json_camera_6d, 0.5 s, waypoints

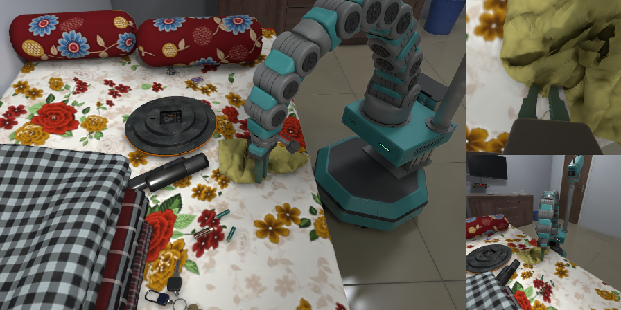R 79 60 1017, 1 71 70, 58 -57 58, 15. Camera 771, -1 -71 -70
{"arm": {"position": [0.079, 0.060, 1.017], "rotation": [-0.813, -0.405, 0.419, 0.583, -0.572, 0.578], "gripper": 0.015}}

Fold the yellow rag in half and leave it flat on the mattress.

{"arm": {"position": [0.080, 0.061, 1.018], "rotation": [-0.813, -0.407, 0.418, 0.583, -0.571, 0.578], "gripper": 0.011}}
